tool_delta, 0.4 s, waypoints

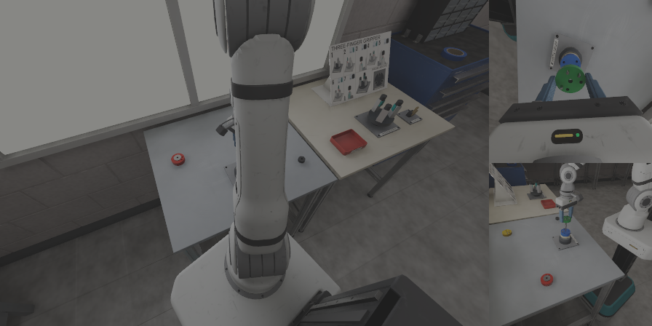R -3 583 506, 0 100 0, -73 0 68, 57. Camera 755, 0 80 60, 100 0 0

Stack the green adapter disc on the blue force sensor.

R501500504500500500488
